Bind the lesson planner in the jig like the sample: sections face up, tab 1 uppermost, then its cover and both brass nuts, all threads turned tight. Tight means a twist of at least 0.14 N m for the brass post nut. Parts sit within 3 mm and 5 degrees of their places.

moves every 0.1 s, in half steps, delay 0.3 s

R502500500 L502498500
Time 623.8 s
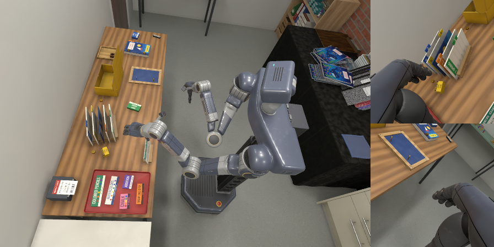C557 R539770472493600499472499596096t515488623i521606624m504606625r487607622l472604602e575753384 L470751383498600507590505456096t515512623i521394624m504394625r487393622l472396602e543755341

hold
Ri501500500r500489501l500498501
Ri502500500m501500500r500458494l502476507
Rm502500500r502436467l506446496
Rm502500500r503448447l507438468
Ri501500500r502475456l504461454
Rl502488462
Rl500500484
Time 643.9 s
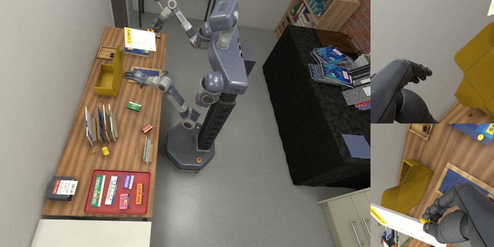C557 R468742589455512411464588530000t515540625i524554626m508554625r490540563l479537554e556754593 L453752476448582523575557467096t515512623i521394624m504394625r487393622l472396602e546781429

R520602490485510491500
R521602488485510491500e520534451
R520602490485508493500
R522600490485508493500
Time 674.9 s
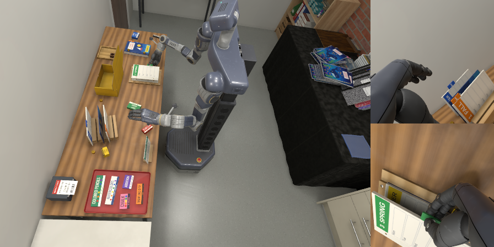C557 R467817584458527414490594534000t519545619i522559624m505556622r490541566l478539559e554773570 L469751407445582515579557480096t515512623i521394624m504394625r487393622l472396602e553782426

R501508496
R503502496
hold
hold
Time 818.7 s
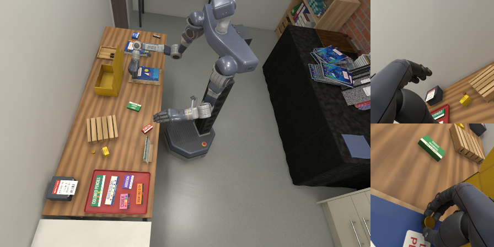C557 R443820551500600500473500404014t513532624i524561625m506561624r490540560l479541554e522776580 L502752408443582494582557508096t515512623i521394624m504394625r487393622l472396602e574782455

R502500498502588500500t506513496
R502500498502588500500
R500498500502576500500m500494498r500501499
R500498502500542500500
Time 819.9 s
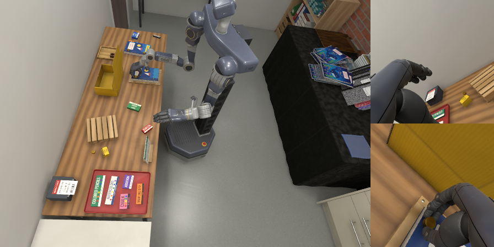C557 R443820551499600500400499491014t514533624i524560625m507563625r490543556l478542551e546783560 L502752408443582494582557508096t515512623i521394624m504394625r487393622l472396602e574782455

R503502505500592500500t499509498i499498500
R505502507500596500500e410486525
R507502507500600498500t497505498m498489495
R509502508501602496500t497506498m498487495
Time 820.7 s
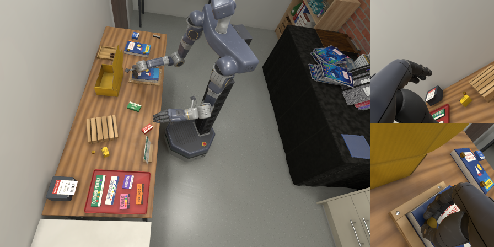C557 R442820551498600500465500594011t518534624i523558625m506564625r490543556l478542551e520778565 L502752408443582494582557508096t515512623i521394624m504394625r487393622l472396602e574782455

hold
Rt497511497m500490496
Rt498505498i499498499m500495498
Rt500499500i500499500m500501500
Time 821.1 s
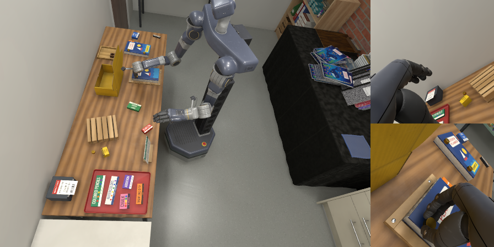C557 R442820551499600500480499598012t518534624i524558625m506563625r490543556l478542551e516777564 L502752408443582494582557508096t515512623i521394624m504394625r487393622l472396602e574782455

Rt500498500i500501500m500502500
Rt500497500i500503500m500503500
Rt499496500i500504500m500503500
Rt499495500i500506500m500505500r500498502l500499501
Rt498495500i499507500m500503500r500499504l501497503
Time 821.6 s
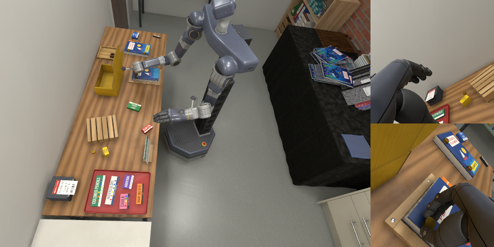C557 R442820551499600500481499598016t518532624i525561625m506565625r490543556l478542551e516777564 L502752408443582494582557508096t515512623i521394624m504394625r487393622l472396602e574782455

Rr500498507l500498505
Rt498498500i499502500m501500500l500499503
Rr500500504l500500502
R502500502500488500500r500500502l500500502
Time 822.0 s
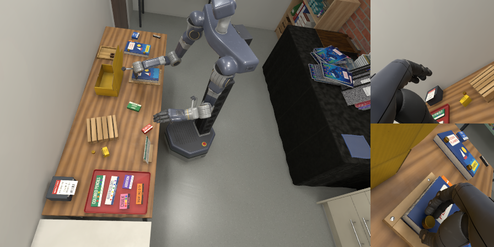C557 R443820551500600500480500598027t517526624i524568625m506569625r490542558l479540553e516777564 L502752408443582494582557508096t515512623i521394624m504394625r487393622l472396602e574782455

R502500502500472500500r500500502
R504500503498448500500
R504500501498422500500r500500502l501500502
R504500501498408500500i501500501
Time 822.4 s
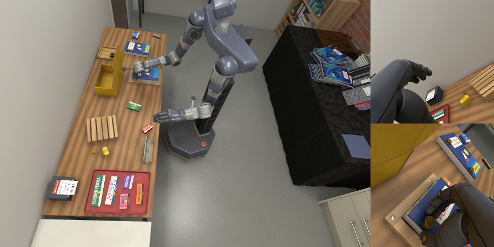C557 R443820551500600500474500597029t515525624i523569625m507569625r490541564l478539557e517777564 L502752408443582494582557508096t515512623i521394624m504394625r487393622l472396602e574782455

R502500498498404502500r500499501
R500500498498406502500l500500501
R500500500500412502500
R500500500500428502500
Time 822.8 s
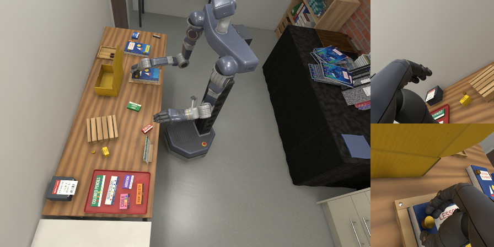C557 R443820551501600500425501566029t515525624i524569625m507569625r490541566l479539559e532781566 L502751408443582494582557508096t515512623i521394624m504394625r487393622l472396602e574782455

R502500502500462502500
hold
hold
Ri500500499
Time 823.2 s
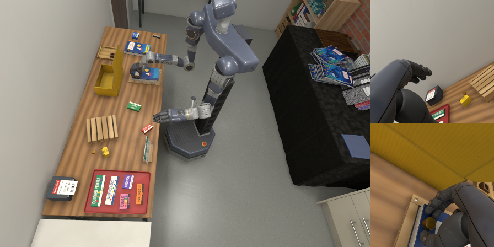C557 R443820551500600500401500515029t515525624i524569626m507569625r490540566l479539559e545782561 L502752408443582494582557508096t515512623i521394624m504394625r487393622l472396602e574782455

hold
Rt500504500i499493499m500495500
R500500502i500496500
R499500504i500496500m500495500
Rt500503500i500496500m500495500
R502500502500504500500t500503500m500495500
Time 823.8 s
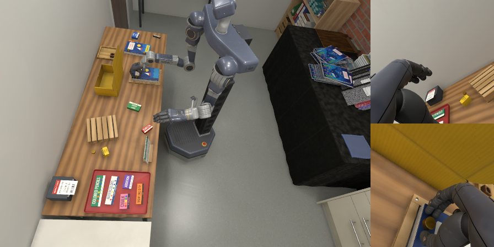C557 R443820552500600500401500514027t515526624i524567625m507568625r490540566l479539559e546782560 L502752408443582494582557508096t515512623i521394624m504394625r487393622l472396602e574782455

R502500500500516500500t499503500i500496500m500495500
R502500500500530500500t499499500i500496500m499500500
R504500501500538500500t500508498i499497499m499496498
R504502501500540500500t503520493i498492497m499490495r500500497l500500498
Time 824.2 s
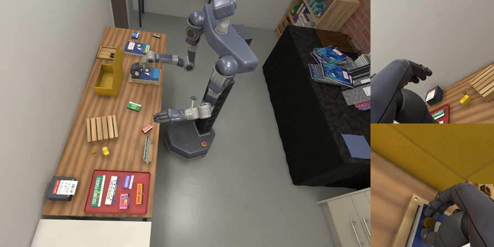C557 R443820552500600500401500515017t516529624i524562625m507562625r490540566l479539559e545782560 L502752408443582494582557508096t515512623i521394624m504394625r487393622l472396602e574782455

R502500500500542500500t504530488i497487495m499485493l501500497
R502500502500536500500r500500497
R502500502500520500500t505528489i498486495m500485493r500500497l501501497
Rr500500497
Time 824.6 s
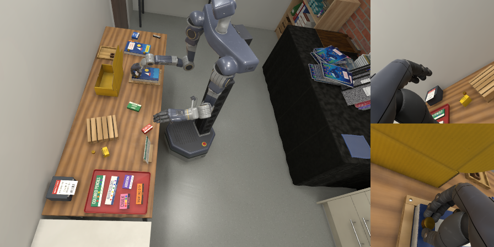C557 R443820552499600500408500539014t514531624i524560625m506561625r490540565l479539559e543782562 L502752408443582494582557508096t515512623i521394624m504394625r487393622l472396602e574782455

Rt506528489r500500497l500500498
Rt505528488r500500497l500500498
R502498500500508498500
R502500500500528498500r500501498l500501498e468496516
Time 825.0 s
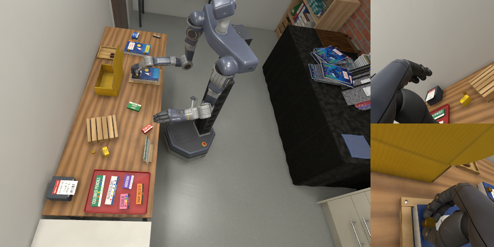C557 R443820552499600500416499554012t514532624i525558625m506560625r490540561l479540555e540782563 L502752408443582494582557508096t515512623i521394624m504394625r487393622l472396602e574782455

R502500502500546500500
R502500502500552500500
R504500503500546500500t508528488i496488495m498484492r499501499l500501499
R504498503500526500500
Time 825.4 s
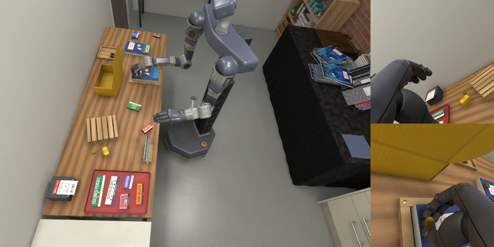C557 R443820552500600500421500562012t514533624i525558625m507561625r491540558l479540553e537782565 L502752408443582494582557508096t515512623i521394624m504394625r487393622l472396602e574782455

hold
Rt509527488m500484492r500501499l500501499
hold
R504498503498508500500
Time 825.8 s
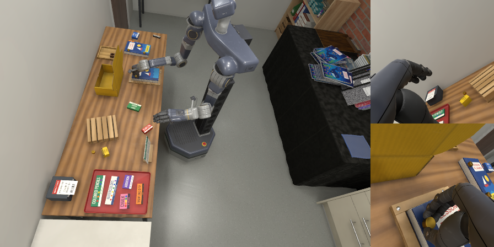C557 R442820551499600501443499582011t513533623i525558625m505561625r490541557l478541552e528780566 L502752408443582494582557508096t515512623i521394624m504394625r487393622l472396602e574782455

R504500503498528498500
R504500503500546498500
R504500503500554498500
R506498503500546500500
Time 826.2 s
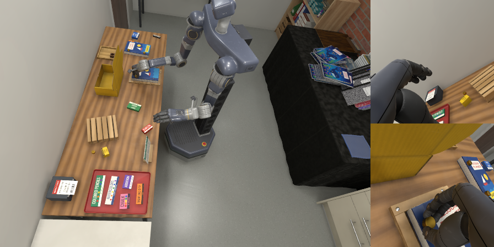C557 R442820552499600500445499584011t514533623i524559625m505561625r490542556l478542551e527780566 L502752408443582494582557508096t515512623i521394624m504394625r487393622l472396602e574782455

R506498503500526500500
Rt508527489i496486494r500501499
hold
hold
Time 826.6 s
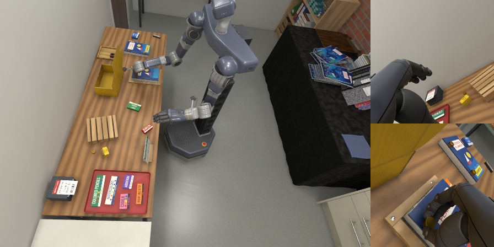C557 R442820552499600500477500597011t514533623i524558625m505561625r490542556l478542551e517778564 L502752408443582494582557508096t515512623i521394624m504394625r487393622l472396602e574782455

R506498501500496498500t505517495i498491497m500490496
R506498501498490498500t501503499i500498499m500498499
R506498501498478500500t500499500i501501500m500501500
R504500501500462500500t500498500i500502500m500503500
